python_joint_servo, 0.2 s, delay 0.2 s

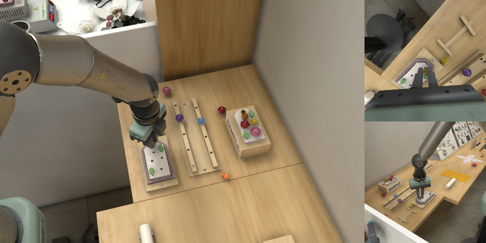R joints 81 33 19 116 -18 33 -100, 230 -414 855, 0 0 -100, 76 -65 0, 12. Torso joints 511. Camera -297 -404 1684, 56 -11 -82, -23 -97 -4
arm.servo_j([1.410, 0.581, 0.325, 2.026, -0.315, 0.583, -1.738])
arm.gripper.move(0.012)
torso.move(0.511)

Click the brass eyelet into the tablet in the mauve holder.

arm.servo_j([1.391, 0.593, 0.309, 2.029, -0.330, 0.568, -1.719])
arm.gripper.move(0.000)
